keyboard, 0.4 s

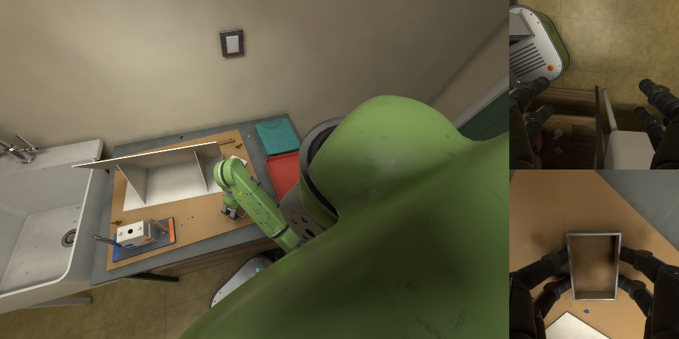R -67 702 275, 0 100 0, -53 0 -85, 50, tips 18 -32 146, 18 33 146, -18 33 146, -18 -33 146. L -395 679 -283, 0 100 0, -95 0 -31, 101, tips 18 58 147, 18 -58 147, -18 -58 147, -18 59 147. Base. Camera 728, 0 84 54, 100 0 0

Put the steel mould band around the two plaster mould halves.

R> a4 r27 x15 middle 0 -2 0
